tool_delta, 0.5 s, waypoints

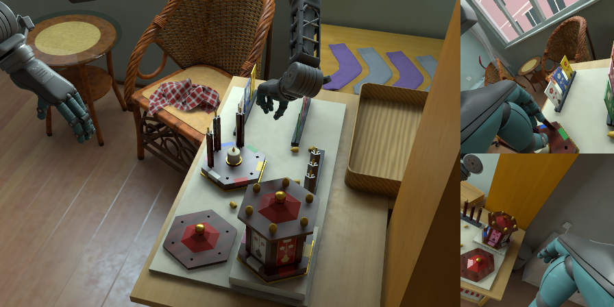R -330 678 820, 0 100 -1, 90 0 -43, 96, tips 15 -12 123, 21 106 124, 4 106 125, -13 107 122. L 111 930 1164, -6 100 8, 57 10 -82, 18, tips 15 -30 124, 23 -64 125, 6 -63 125, -10 -40 66. Base. Camera 1165, 0 68 73, 100 1 0

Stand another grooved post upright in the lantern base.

R500500500t500500500 L527588497499493416499t500501500i500500500m500500500r500500500 B500500500
